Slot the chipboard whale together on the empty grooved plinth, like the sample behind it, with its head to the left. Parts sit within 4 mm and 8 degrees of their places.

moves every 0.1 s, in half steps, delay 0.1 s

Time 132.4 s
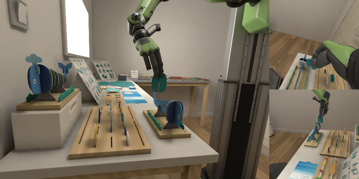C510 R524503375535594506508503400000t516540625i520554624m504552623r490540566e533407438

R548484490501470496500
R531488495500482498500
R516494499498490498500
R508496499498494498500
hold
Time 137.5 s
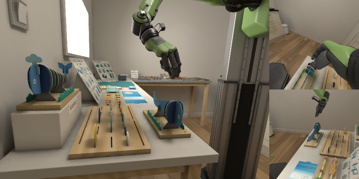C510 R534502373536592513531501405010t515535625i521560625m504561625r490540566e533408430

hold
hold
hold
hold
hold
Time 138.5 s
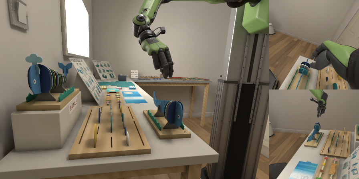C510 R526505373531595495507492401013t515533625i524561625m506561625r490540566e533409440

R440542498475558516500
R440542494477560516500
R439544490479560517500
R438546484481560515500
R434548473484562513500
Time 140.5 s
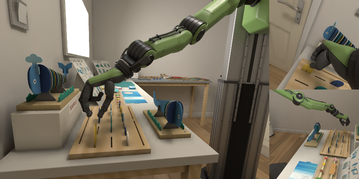C510 R474531345486597480403483484014t515532625i524561625m506561625r490540566e556461404

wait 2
R500502500
R500512500e500510498
R500528498e500528500
R500540498e500544502
R500540498e500544500
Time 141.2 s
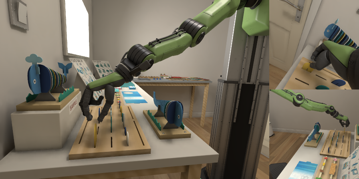C510 R474535345486597480403483483014t515532625i524561625m506561625r490540566e556464404

R500532500e500534500
R500516500e500516500
Re500504500
hold
hold
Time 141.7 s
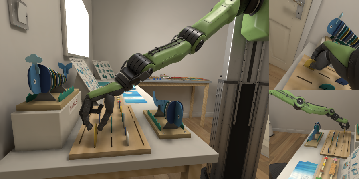C510 R474540345486597480403483484014t515532625i524561625m506561625r490540566e556471404

hold
Rt500505500i499498500m499497500
Rt500507499i498497500
Rt501507499
Rt501507499i499496499m499497500
Ri499495499m499497500
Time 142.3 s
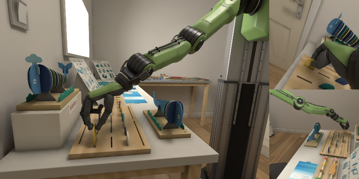C510 R474540345486597480403483484004t516539624i522558625m505558625r490540566e556471404

Rt500503499i499495498m499496499
Rt500504498i499495498m499496498
Ri500495498m500495498
Rt500507497i500495498m500495498
Rt501510496
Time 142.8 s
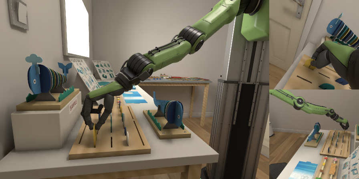C510 R474541345486597480403483484000t516540624i521555624m504555624r490540566e556471404

Rm501495498
Rt500509497
R500498500
R500490500e500490500
R500474500e500474500
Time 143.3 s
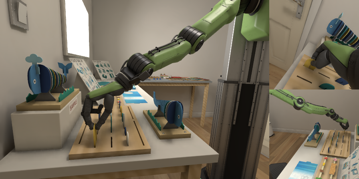C510 R474540345486597480403483483000t516540624i521555624m505554624r490540566e556471404

R502456500e501466506
R502446502e500462512
R502446502e500460510
R500450502e499456504
R500460500e501452494
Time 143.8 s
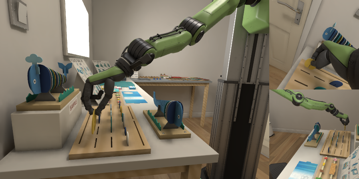C510 R474528345486597480403482484000t516540624i521555624m505553624r490540566e556462405

R500478500e500458488
hold
hold
hold
hold
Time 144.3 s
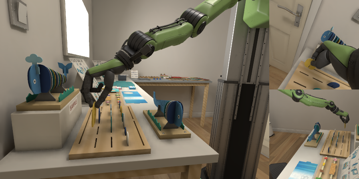C510 R474524345486597480403483483000t516540624i521555624m505553624r490540566e556454404

hold
R509506506499492506500
R520512512498482514500
R536512526497472520500
R549504536494466521500
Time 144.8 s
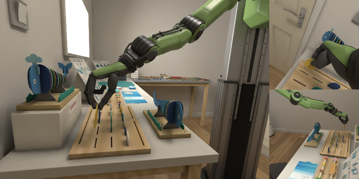C510 R476526347482596478406476475000t516540624i521555624m505553624r490540566e557459410

R563496547493458519500
R572486553495452517500
R579476560498446514500
R585464563500440510500
R585458561503434505500
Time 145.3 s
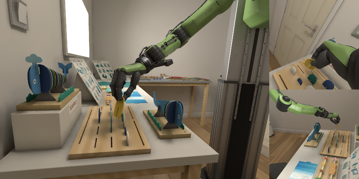C510 R493522360478591466429461441000t516540624i521555624m505553624r490540566e556462447

R581454552508432499500
R575454539515434494500
R570456528517434493500
R568462519520436491500
R566466517522436491500
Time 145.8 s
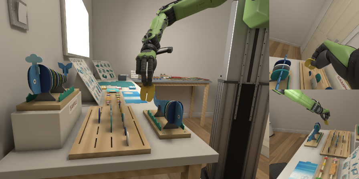C510 R515511372501595470476471407000t516540624i521555624m505553624r490540566e542431462

R566474517522440491500
R564482517520448491500
R552490515515460492500
R535496512511474496500
R521498510507484497500
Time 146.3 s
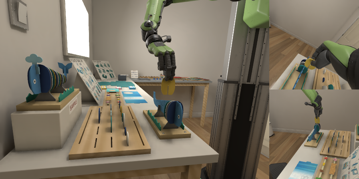C510 R532507377517598490519487403000t516540624i521555624m505553624r490540566e534410449

R511498506504492499500
R504500503
R502500500500498500500
hold
hold
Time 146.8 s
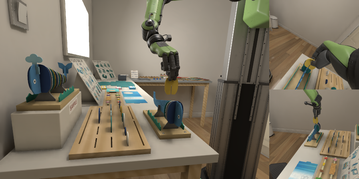C510 R534507378518598494524489404000t516540624i521555624m505553624r490540566e533407446

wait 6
R500502498
R500514498e500514500
R500532500e500532500
R500546500e500544502
R500554500e500548502
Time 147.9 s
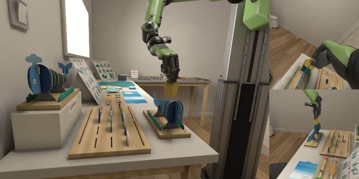C510 R534510378518598494525489404000t516540624i521555624m505553624r490540566e533411446

R500556498e501548504
R500550498e500546502
R499540496e499542496
R499524496e499526496
hold
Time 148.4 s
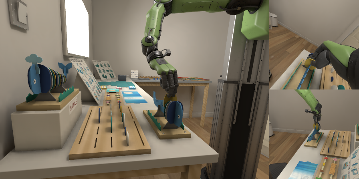C510 R534523378518598494525489404000t516540624i521555624m505553624r490540566e533423447

hold
hold
hold
hold
R500500500
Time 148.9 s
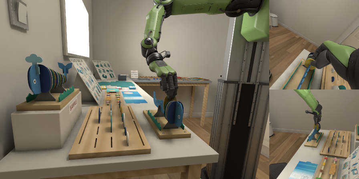C510 R534524378518598494525489404000t516540624i521555624m505553624r490540566e533425446

hold
hold
Rt499497500i500502500m500503500
hold
Rt499497499i499502500m501503500
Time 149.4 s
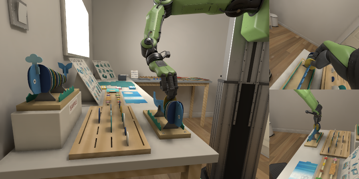C510 R534524378519598494525489404001t515539624i521556624m505555624r490540566e533425446

Rt499498500i499502500m501503500
Ri500503500m500503500
Ri501502501m499504501
hold
hold
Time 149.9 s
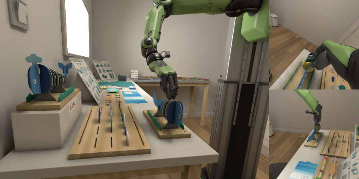C510 R534524378519598494525489404009t514536624i521560625m505560625r490540566e533425446

hold
hold
Rt500499501
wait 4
R500492500e500490500
R500476500e500476500
R502460502e500462500
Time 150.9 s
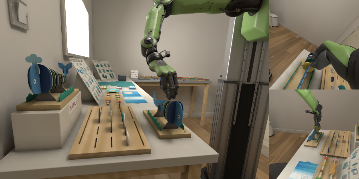C510 R534523378519598494525489404010t514535625i521559625m504561625r490540566e533424446

R502448502e500454498
R502442502e499452496
R502446500e500452498
R502448502e500454498
R501450504e500456500
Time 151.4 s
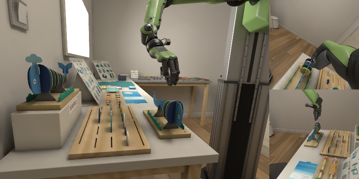C510 R534510378520598494525489404010t514535625i521559625m504561625r490540566e533412446

R503450505e500456500
R503456505e500458502
R504468503e501464504
R502486502
hold
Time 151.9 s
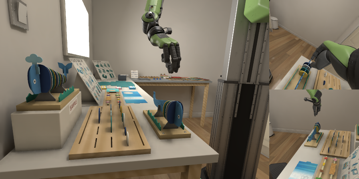C510 R534499378518598494525489404010t514535625i521559625m504561625r490540566e533400446

hold
hold
hold
R481510505497516504500t501497500i502502500m502501500
R457524513493532507500
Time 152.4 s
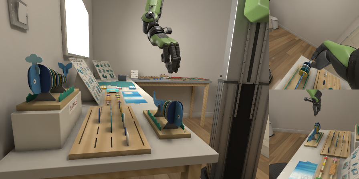C510 R533500378518598493524489404010t514535625i521560625m505561625r490540566e533400446

R436536522490546511500
R423544524488556512500
R417550523488560514500
R418552519489562514500
R418552515489562514500
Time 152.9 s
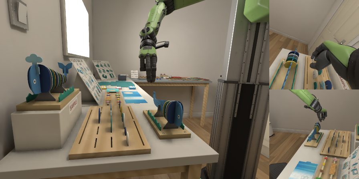C510 R514511383502598479479480404014t515532625i523561625m506562625r490540566e539416462

R417552511492562513500
R416554506494564511500
R413554500496564510500
R410554491501564508500
R409548485503562505500
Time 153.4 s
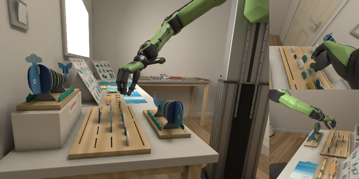C510 R491525386480596479432471432014t515532625i523561625m506562625r490540566e552443463

R414536484506560499500
R415522486507558495500
R429508490508552491500
R446498497508542489500
R463490502506530491500
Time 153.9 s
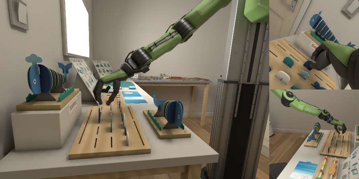C510 R473533383477597495408477469014t515532625i523561625m506562625r490540566e556456434

R477488504503518494500
R489492506503510496500
R495494505
R498496502
hold
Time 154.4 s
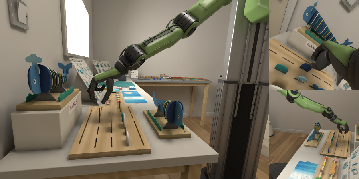C510 R467532384482598501403483484014t515532625i523561625m506562625r490540566e554452421

hold
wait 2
R500502500
R500514500e500514500
R500530498e500532502
R500542500e500544502
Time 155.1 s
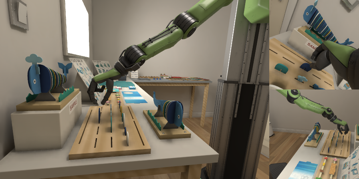C510 R467534384482598501403483484014t515532625i523561625m506562625r490540566e554453420

R498540498e500540500
R500530500e500530500
Re500514500
hold
hold
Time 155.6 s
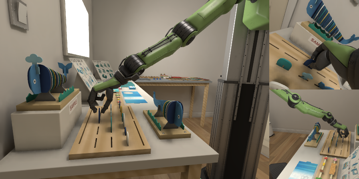C510 R467542384482598501403483484014t515532625i523561625m506562625r490540566e554462421

hold
hold
Rt500506499i499498500m499497500
hold
Rt500506500i499498500
Rt501505500i499497500m499497500
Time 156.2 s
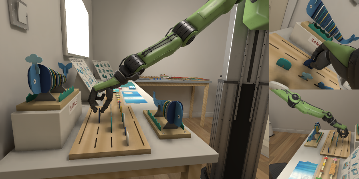C510 R467541384482598501403483484010t515535624i523560625m506560625r490540566e554461421

Rt501505499m499497499
Rt501504499i499496499m499496499
Rt501504499i499495499m499496499
Rt501505498i499495498
Rt501508497i500495498m500496499
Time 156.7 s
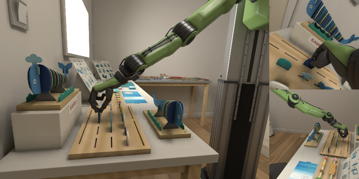C510 R467542384482598501403483484000t516541624i521556625m504556625r490540566e554461421

Rt501510497i500495498m500496498
Rm501495498
Rt500510496
R500498500t500511496
R500488500e500490500
R500472500e500472500
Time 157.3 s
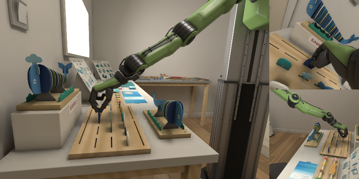C510 R467541384482598501403483484000t515542624i521555625m504555625r490540566e554461421

R500458500e500460502
R502454500e501458506
R502460502e500460500
R500476502e501472496
hold
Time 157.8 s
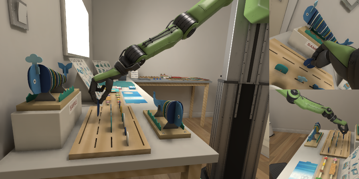C510 R467533384482598501403482484000t515542624i521556625m504555625r490540566e554452421

hold
R500500498
hold
hold
R509496497499492504500
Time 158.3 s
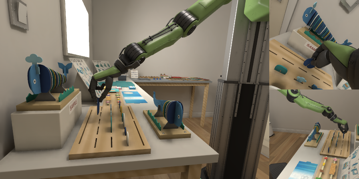C510 R467531384482598501403483484000t515542624i521556625m504555625r490540566e554451421

R519492493501484506500
R534484491502474511500
R548474492502466511500
R566466495502460511500
R580460493502452511500
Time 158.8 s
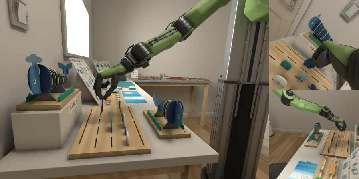C510 R473527382475597499409477467000t515542624i521556625m504555625r490540566e556454437

R594458493503444507500
R604456495504438503500
R606458495506434499500
R605462493507432497500
R595468491507432493500
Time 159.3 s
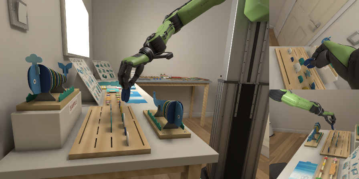C510 R497516381473596489439474425000t516542624i521556625m504555625r490540566e550439463

R587470490508434491500
R582474493510434491500
R577480499508434491500
R572490508506440491500
R564496517505450493500
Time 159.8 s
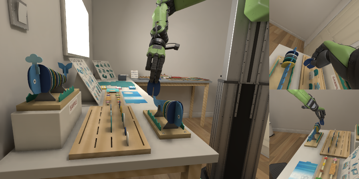C510 R519510379486598485486483403000t516542624i521556625m504555625r490540566e540416462

R548500518503464494500
R530500515503476494500
R516500511503486496500
R507500505
R504500501500498500500
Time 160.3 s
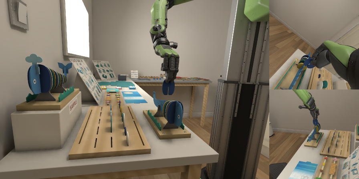C510 R533509383497599485521486403000t515542624i521556625m504555625r490540566e537410459

hold
hold
hold
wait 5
R500502500
R500514500e500516502
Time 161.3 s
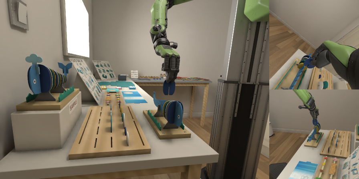C510 R534510383497599485522486403000t516542624i521556625m504555625r490540566e537410459

R500530500e500532502
R500546498e503546505
R500554498e503552507
R500554498e503554507
R501548496e502546502
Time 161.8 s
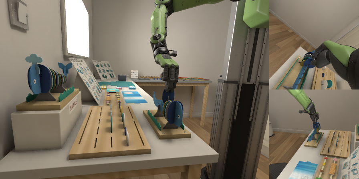C510 R534520384497599485521486403000t516542624i521556625m504555625r490540566e538419460

R499536496e497536493
R499520496e497518493
hold
hold
R502498502
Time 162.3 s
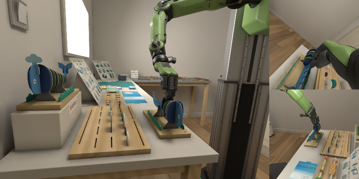C510 R533526383497599485522486403000t516542624i521556625m504555625r490540566e537427459

hold
hold
hold
hold
Rt499496500i500502500m500503500
